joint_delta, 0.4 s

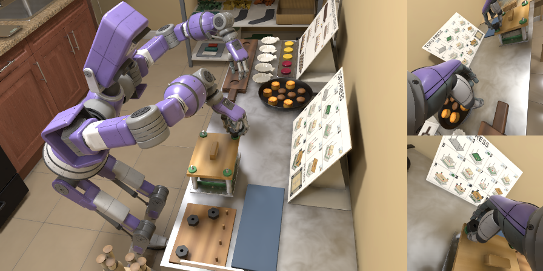R joints 148 17 -102 103 -105 84 -84, 539 17 134, 0 0 -100, 98 -17 0, 29, tips 15 22 125, 24 66 125, 7 67 125, -11 43 56. L joints 125 81 -73 96 110 -76 -28, 494 363 151, 1 -1 -100, -70 71 -1, 42, tips 15 -18 125, 23 -76 125, 6 -75 126, -10 -40 66. Torso joints 334. Base. Camera 727 -914 936, -24 72 -65, 97 23 -10

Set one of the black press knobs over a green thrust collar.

R502504502502501499494506t501497500i500503500m500503500r500500500 L500500500500500500500501t500500500i500500500r500500499 B500500500
